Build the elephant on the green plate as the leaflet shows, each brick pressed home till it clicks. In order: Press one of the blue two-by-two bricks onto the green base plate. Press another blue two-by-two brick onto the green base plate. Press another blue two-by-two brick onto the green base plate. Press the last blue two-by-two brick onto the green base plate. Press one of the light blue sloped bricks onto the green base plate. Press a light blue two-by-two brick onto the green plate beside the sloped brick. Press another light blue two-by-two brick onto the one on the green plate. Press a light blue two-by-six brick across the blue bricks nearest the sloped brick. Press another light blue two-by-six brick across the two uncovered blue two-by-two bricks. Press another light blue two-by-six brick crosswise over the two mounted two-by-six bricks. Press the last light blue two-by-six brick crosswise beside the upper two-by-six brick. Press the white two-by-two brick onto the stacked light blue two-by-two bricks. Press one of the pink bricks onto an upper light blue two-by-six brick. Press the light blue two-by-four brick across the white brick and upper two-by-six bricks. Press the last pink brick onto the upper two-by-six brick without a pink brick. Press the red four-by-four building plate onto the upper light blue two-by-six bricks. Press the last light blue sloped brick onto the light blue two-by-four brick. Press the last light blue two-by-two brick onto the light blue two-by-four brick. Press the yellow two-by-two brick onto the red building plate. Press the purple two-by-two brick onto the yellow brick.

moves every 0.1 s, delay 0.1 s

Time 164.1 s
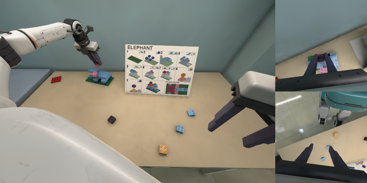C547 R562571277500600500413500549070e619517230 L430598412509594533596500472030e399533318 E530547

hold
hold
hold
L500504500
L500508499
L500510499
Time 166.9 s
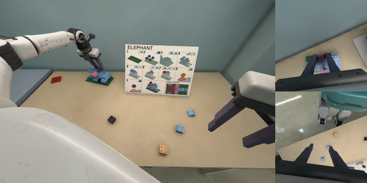C547 R562571277500600500413500549070e619517230 L430607411510594533596500472041e399535318 E530547

L499485500
L492484500500499500500
L483487499500497500500
L471488499500495499500
L461490498501493499500
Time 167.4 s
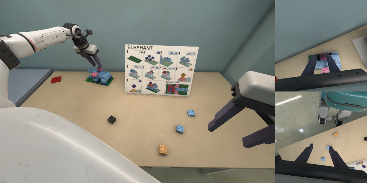C547 R562571277500600500413500549070e619517230 L425600411509594534597500475041e396534316 E530547

L453493497502491500500
L450497496503490500540
L449502495503490500540
L448508494503489500540
L449512494504488500534
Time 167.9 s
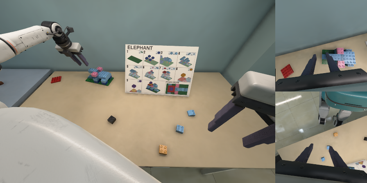C547 R562571277500600500413500549070e619517230 L401598409504592538600499490051e389535309 E530547

L449515493505487500500
L450515492505487501500
L449514492504487501500
L449512493503487501500
L448510494503487501500
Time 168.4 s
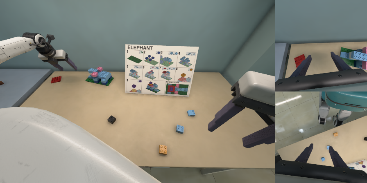C547 R562571277500600500413500549070e619517230 L371606404493589545599500517085e381537299 E530547

L450509494503487501500
L453508494502488501500
L460506495501491501500
L469505497501494501500
L481507498501496500500
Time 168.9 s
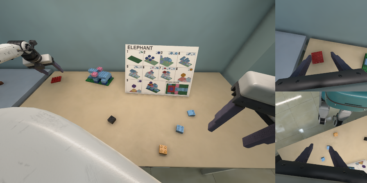C547 R562571277500600500413500549070e619517230 L346610401482587546593500536085e383538301 E530547

L491508500500498500500
L497506500
hold
hold
L500500500
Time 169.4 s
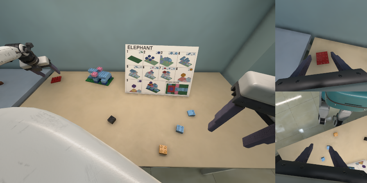C547 R562571277500600500413500549070e619517230 L342613401481587546592500539085e384539302 E530547

L500502501500500500492
L500511501
L500520501
L500523501
L499520500
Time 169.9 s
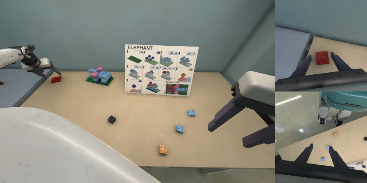C547 R562571277500600500413500549070e619517230 L342618401481587546592500539077e385540304 E530547

L500514500
L500508500
hold
L500501500500500500460
L500500500500500500460
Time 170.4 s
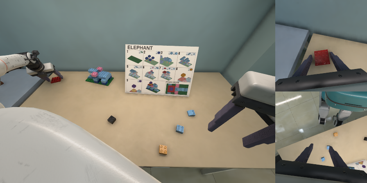C547 R562571277500600500413500549070e619517230 L342624401481587546592500539077e387543307 E530547

L500500500500500500460
hold
L500500500500500500490
L500500500500500500490
L500500500500500500490
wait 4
L499493500
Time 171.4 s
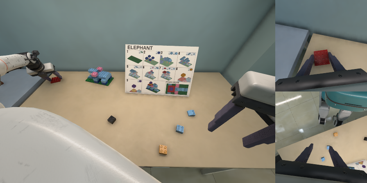C547 R562571277500600500413500549070e619517230 L342624401481587546592500539063e387543307 E530547

L501486500500499500500
L511485499500497500500
L524487498500494500500
L534486497500491500500
L541484497500489500500
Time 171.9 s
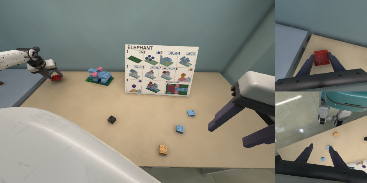C547 R562571277500600500413500549070e619517230 L351617401477587544589500546063e382538300 E530547

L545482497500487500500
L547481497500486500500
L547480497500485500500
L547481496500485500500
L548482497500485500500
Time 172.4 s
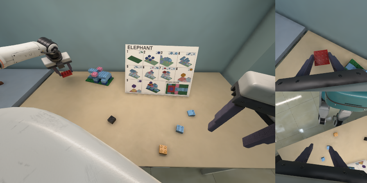C547 R562571277500600500413500549070e619517230 L376606399466586537574500568063e383537301 E530547

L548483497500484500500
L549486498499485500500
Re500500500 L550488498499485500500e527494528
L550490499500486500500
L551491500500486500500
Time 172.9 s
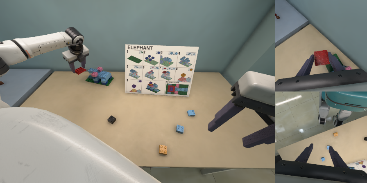C547 R562571277500600500413500549070e619517230 L403599398457586526552500585052e395536315 E530547

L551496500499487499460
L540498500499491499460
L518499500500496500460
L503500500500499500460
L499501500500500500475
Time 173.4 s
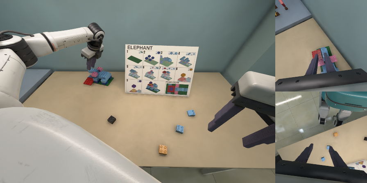C547 R562571277500600500413500549070e619517230 L419597398454586520539500592015e407535324 E530547

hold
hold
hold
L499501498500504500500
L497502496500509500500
